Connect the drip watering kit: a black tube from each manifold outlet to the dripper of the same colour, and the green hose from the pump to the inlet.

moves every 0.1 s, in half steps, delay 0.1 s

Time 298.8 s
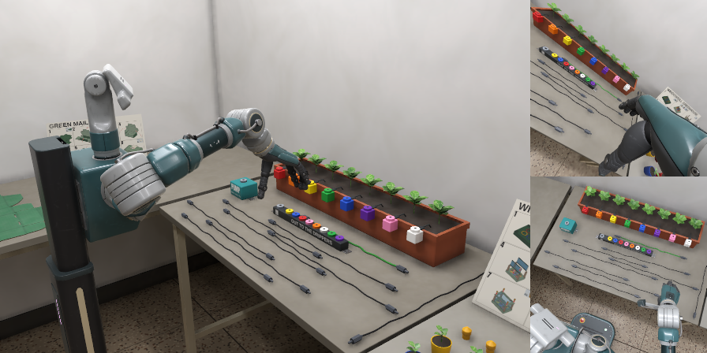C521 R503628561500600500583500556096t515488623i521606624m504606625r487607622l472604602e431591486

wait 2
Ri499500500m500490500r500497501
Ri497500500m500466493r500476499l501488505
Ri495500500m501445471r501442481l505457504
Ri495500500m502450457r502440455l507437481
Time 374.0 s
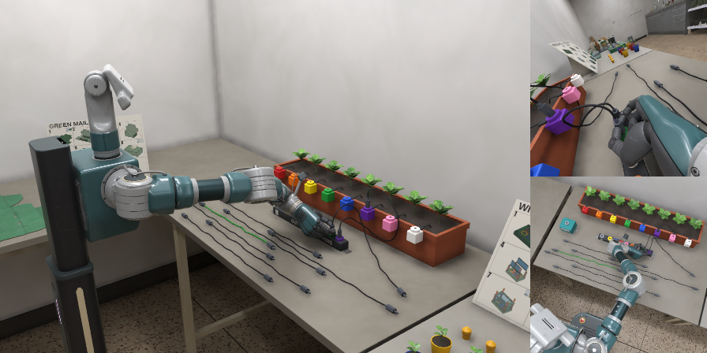C521 R549698640584554507506504400000t522538604i518561608m507545563r489543556l478542551e487637593

hold
Rt500518490i506473478
hold
hold
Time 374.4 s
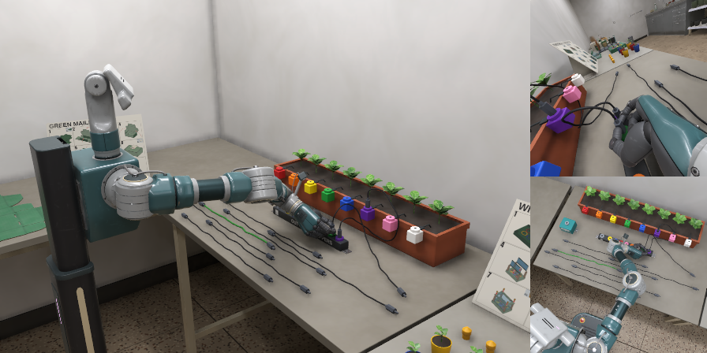C521 R549698640584554507506504400000t520538604i519561609m507545563r489543556l478542551e487637594

hold
R489514515i507472477
R487522519
R485528520t501520486i506473480
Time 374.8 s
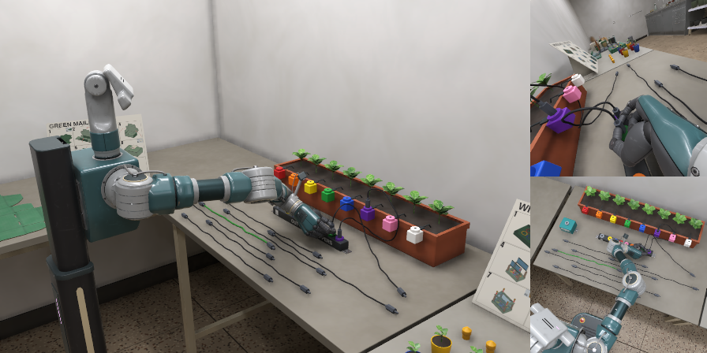C521 R549698640584554507506504400000t520539604i518561608m507545563r489543556l478542551e487637594

R486534522
R486536522
R485534520
Rt501516490
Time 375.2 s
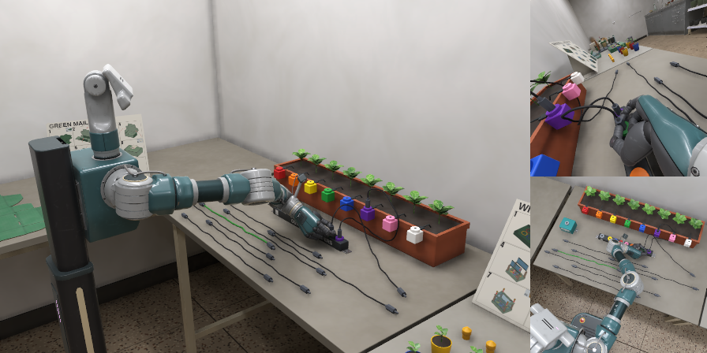C521 R549700641584553507506504400000t521541601i518564608m507545563r489543556l478542551e486639596

hold
R484530516
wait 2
R485520510
R486510505
R489500498
